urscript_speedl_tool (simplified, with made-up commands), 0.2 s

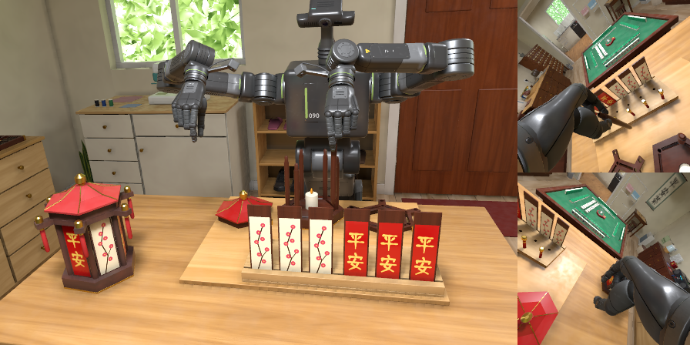R -179 300 1053, -1 100 -6, -20 -6 -98, 19, tips 15 23 124, 15 71 126, 7 43 74, -10 40 66, -22 39 60. L 161 312 944, -1 100 -8, 20 8 98, 2, tips 15 -34 124, 16 -57 125, 7 -44 64, -10 -41 57, -21 -40 52. Base. Camera 589, -2 37 93, 100 6 0

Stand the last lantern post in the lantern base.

right: speedl(in_tool([0.000, 0.000, 0.000, 0.00, 0.00, 0.00]), a=5)
right: rq_move(206)
right: set_thumb([0.000, 0.000, 0.000])
right: set_index([0.000, 0.000, 0.000])
right: set_middle([0.000, 0.000, 0.000])
right: set_ring([0.000, 0.000, 0.000])
right: set_little([0.000, 0.000, 0.000])
left: speedl(in_tool([0.080, 0.192, 0.032, 0.00, 0.00, 0.00]), a=5)
left: rq_move(255)
left: set_thumb([0.000, 0.000, 0.000])
left: set_index([0.000, 0.000, 0.000])
left: set_middle([0.000, -0.005, 0.000])
left: set_ring([0.000, 0.000, 0.000])
left: set_little([0.000, 0.000, 0.000])
set_base([0.000, 0.000, 0.00])
